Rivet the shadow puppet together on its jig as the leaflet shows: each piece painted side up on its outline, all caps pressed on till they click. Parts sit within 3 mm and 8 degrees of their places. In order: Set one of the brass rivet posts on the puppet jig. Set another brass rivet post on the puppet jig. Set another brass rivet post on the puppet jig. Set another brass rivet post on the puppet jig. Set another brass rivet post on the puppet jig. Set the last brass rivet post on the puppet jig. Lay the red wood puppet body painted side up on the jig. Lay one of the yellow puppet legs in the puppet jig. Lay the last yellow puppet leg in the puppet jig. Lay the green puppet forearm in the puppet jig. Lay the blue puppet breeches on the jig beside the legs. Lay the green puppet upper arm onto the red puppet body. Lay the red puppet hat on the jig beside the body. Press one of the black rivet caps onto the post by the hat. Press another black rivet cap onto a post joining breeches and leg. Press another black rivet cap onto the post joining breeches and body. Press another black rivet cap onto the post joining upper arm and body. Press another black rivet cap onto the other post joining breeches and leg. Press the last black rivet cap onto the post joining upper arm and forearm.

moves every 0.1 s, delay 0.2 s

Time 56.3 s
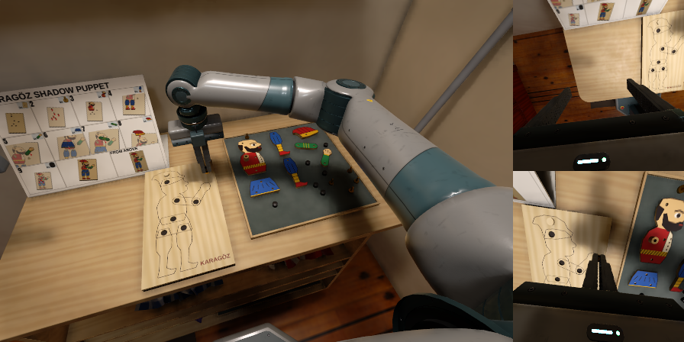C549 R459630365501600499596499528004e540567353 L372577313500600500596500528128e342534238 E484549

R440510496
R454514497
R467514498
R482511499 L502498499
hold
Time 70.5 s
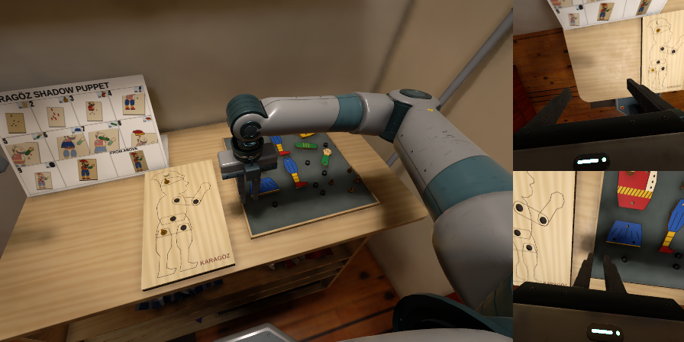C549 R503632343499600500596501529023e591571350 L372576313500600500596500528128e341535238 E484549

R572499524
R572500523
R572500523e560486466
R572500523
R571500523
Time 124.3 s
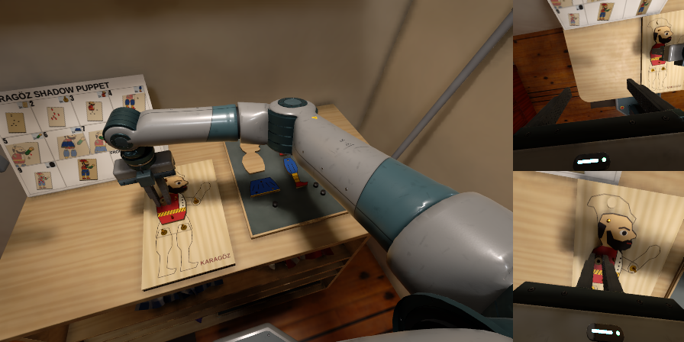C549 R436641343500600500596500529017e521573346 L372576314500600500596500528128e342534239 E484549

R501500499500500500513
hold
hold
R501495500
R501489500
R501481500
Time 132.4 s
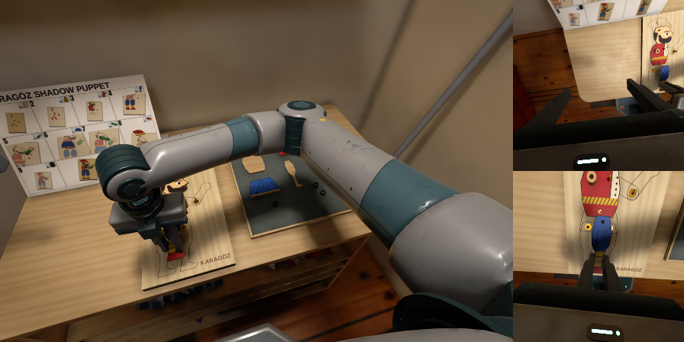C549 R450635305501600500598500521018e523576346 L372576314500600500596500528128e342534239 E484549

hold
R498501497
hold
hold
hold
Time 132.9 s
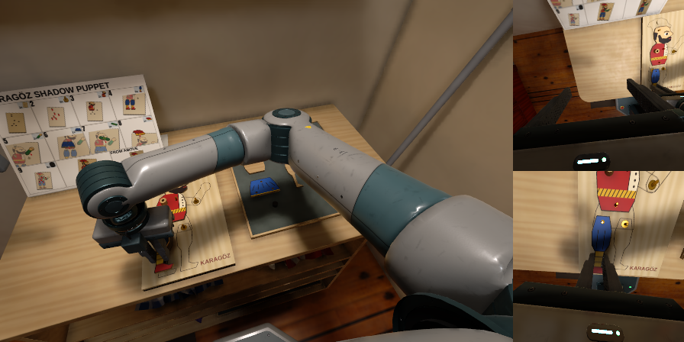C549 R446637302500600500598500521018e519578344 L372576314500600500596500528128e342534239 E484549

R501501499
R501503499
R502505499
R501505499
R501504499
R501504499
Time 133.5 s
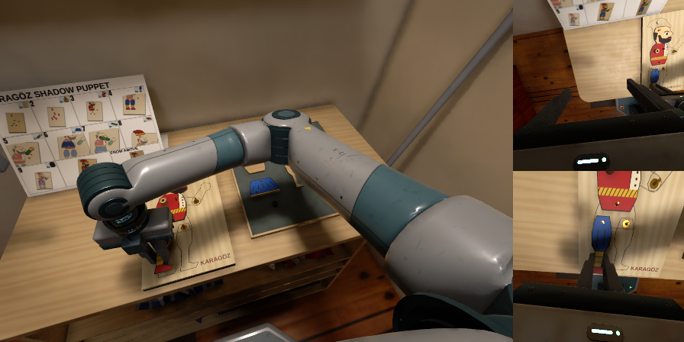C549 R446638301500600500598500521018e519579344 L372576314500600500596500528128e342534239 E484549

R501505499
R501506500
R502507500
R502508500
R501508499
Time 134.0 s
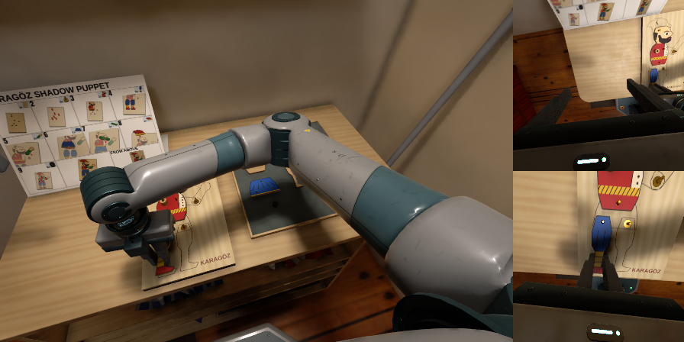C549 R446641301500600500598500521018e519580344 L372576314500600500596500528128e342534239 E484549

R501506499
R501504499
hold
hold
hold
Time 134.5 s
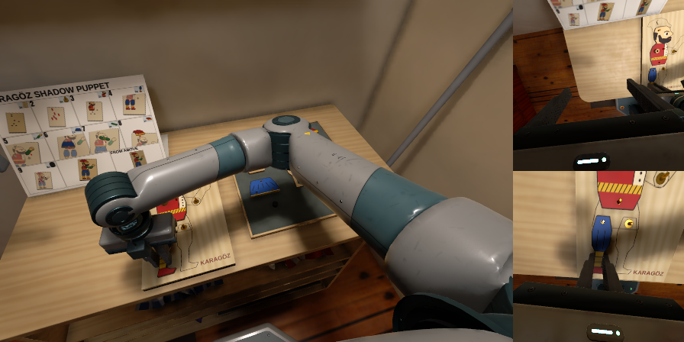C549 R446643301500600500598500521018e520582343 L372576314500600500596500528128e342534239 E484549

R501500500500501500514
R501500500500501500512
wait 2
R501495499
R501487499
R501478499
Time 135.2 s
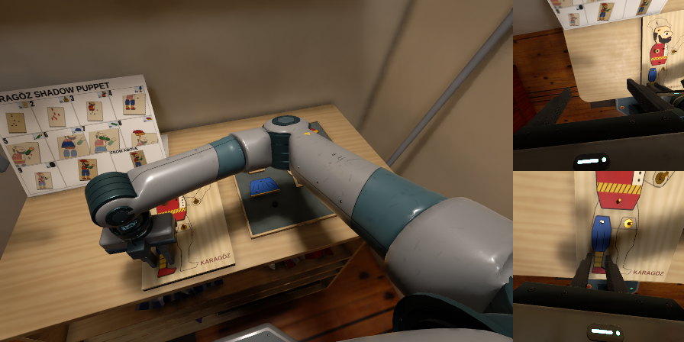C549 R446643302500600500598500520030e520582343 L372576314500600500596500528128e342534239 E484549

R501471499
R503471502
R506477506
R513485516
R523492527
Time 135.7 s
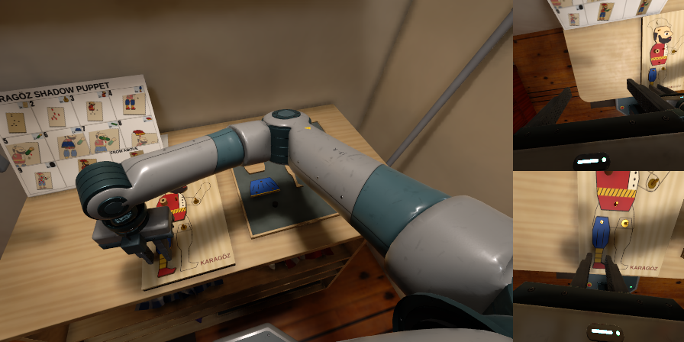C549 R446635302500600500598500520030e519577345 L372576314500600500596500528128e342534239 E484549

R531496539
R539498548
R543499553
R545499556
R546499557e559490512
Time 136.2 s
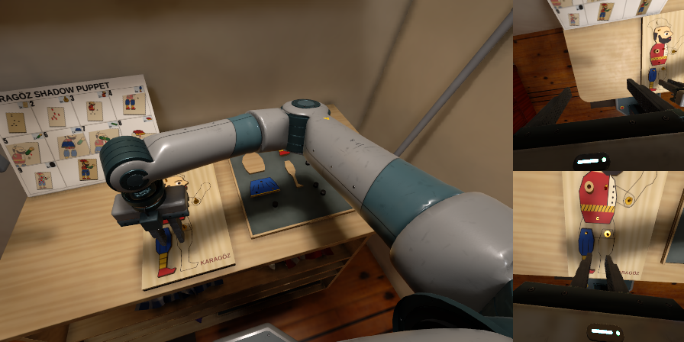C549 R456632315500600500598500520030e535575351 L372576314500600500596500528128e342534239 E484549

R546499557
R546499557
R547499558
R547499558
R547499558
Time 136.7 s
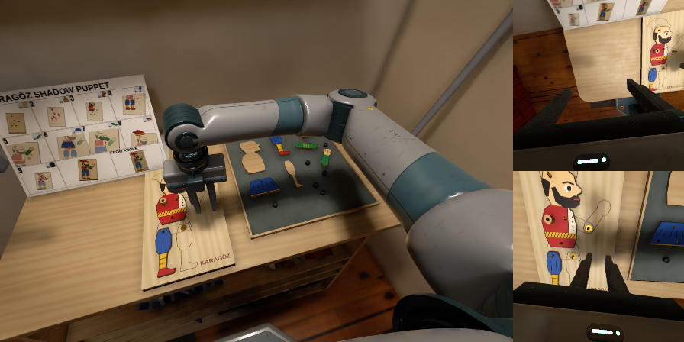C549 R473632337500600499598500520030e559572355 L372576314500600500596500528128e342534239 E484549

R546499558
R546499558
R546498558
R547499557e534489496
R547499557
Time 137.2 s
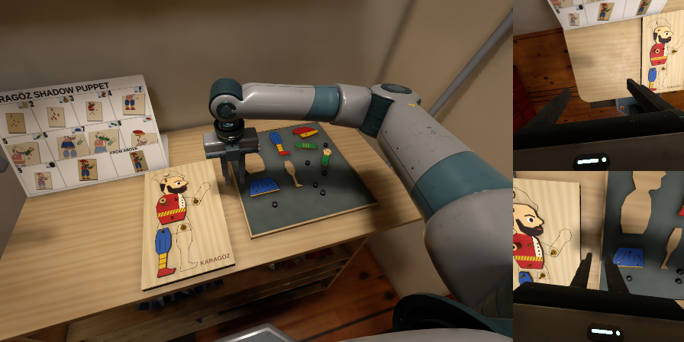C549 R490632361500600499598500520030e577569354 L372576313500600500596500528128e342535238 E484549

R547499557
R547499558
R546499558
R545501555
R542505551
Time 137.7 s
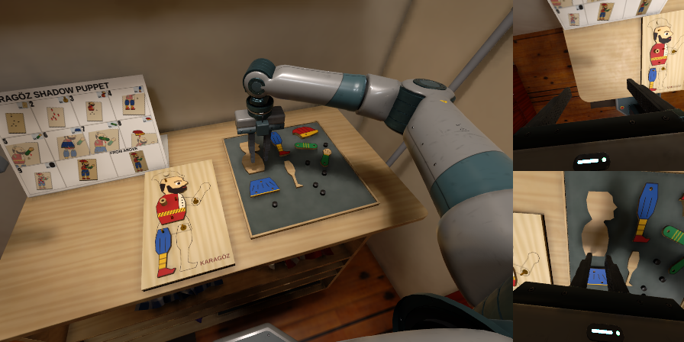C549 R508632384500600499598500520030e588566352 L372576313500600500596500528128e341535238 E484549

R535509543
R527511532
R518509520
R510505510
hold
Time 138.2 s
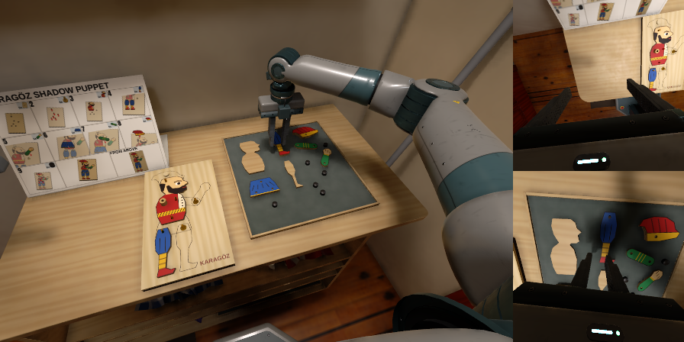C549 R522635402500600499598501520030e590566351 L372576313500600500596500528128e341535238 E484549

R502500501
R501500500
hold
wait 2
R500504499
R500509499501499500500
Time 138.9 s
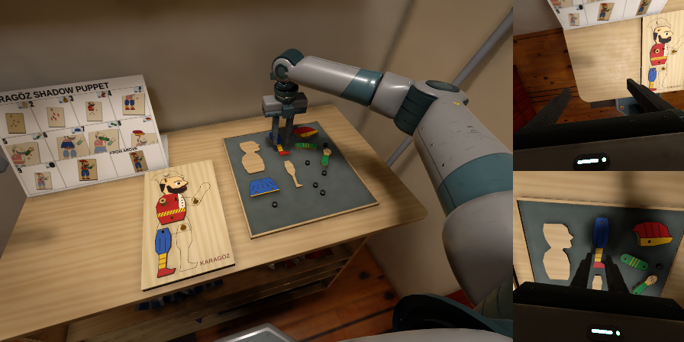C549 R523636403500600500598500520030e591566351 L372576313500600500596500528128e341535238 E484549

R501514499
R501517500
R501515500
R501512500e496502501
R501507499e497500501
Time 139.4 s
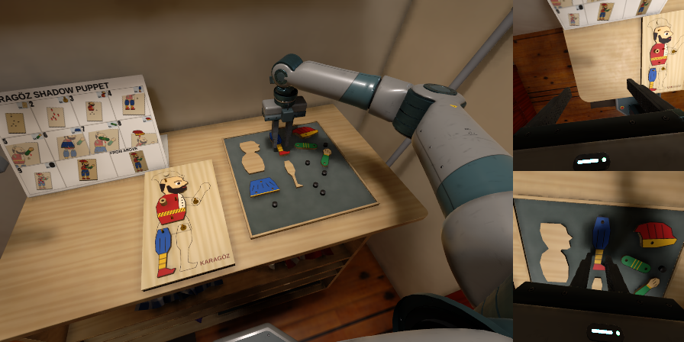C549 R523641403500600500598500521030e590569351 L372576313500600500596500528128e341535238 E484549

Re497501501
hold
hold
hold
R500499499500500500470
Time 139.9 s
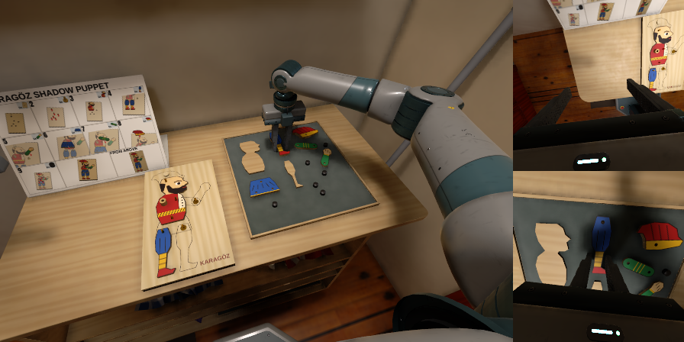C549 R523643403500600500598500521030e590569351 L372576313500600500596500528128e341535238 E484549

hold
hold
hold
hold
hold
R501491499
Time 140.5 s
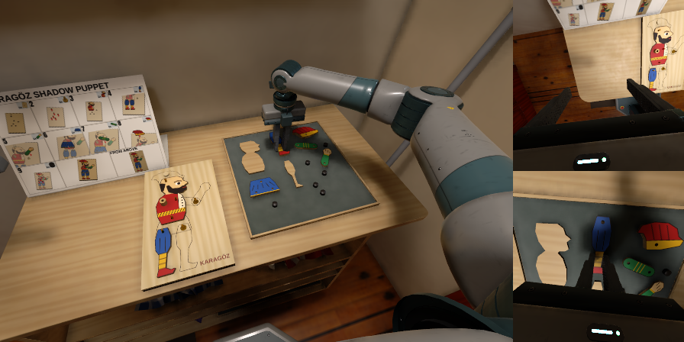C549 R523643403500600500598500521018e590569351 L372576313500600500596500528128e341534238 E484549

R501482499
R501473500
R501469499
R498473494
R493481488
R485489476
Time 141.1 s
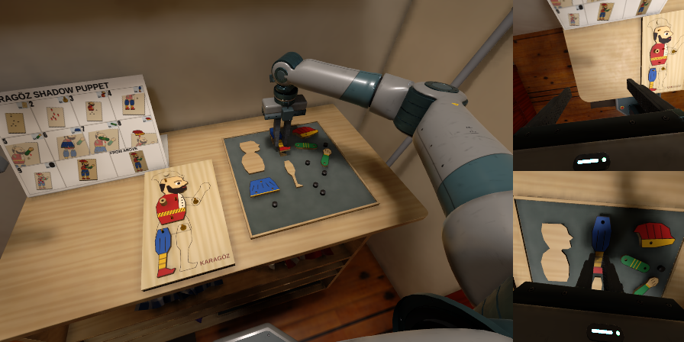C549 R523636403500600501598500521018e591565351 L372576313500600500596500528128e341534238 E484549

R477494465e497499501
R469497453
R464498445499500500500
R461499439
R460500437
